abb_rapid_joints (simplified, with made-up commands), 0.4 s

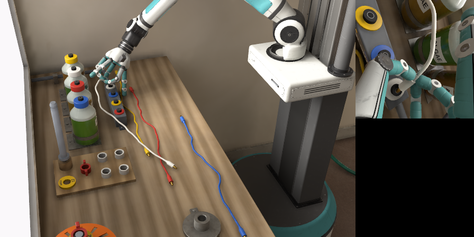R joints 27 46 91 75 36 -24, 745 -193 82, 65 30 -69, 42 -91 0, 6, tips 0 -12 133, 100 -33 140, 6 7 132, -6 11 133, -99 -32 140. Torso joints 640. Base. Camera 911 1334 998, -24 -77 -59, -95 30 0
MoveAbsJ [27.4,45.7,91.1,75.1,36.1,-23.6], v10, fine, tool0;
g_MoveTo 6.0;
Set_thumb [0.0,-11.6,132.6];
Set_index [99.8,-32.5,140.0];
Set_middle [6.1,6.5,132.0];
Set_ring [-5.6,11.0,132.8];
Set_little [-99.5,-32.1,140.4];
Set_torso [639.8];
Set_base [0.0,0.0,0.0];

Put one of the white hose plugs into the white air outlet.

MoveAbsJ [29.3,44.9,93.0,77.4,37.6,-27.3], v50, fine, tool0;
g_MoveTo 0.0;
Set_thumb [0.0,-0.2,123.4];
Set_index [99.7,-32.4,140.5];
Set_middle [-0.4,-0.1,125.0];
Set_ring [-0.2,0.3,124.1];
Set_little [-100.1,-32.6,140.0];
Set_base [0.0,-0.1,0.0];
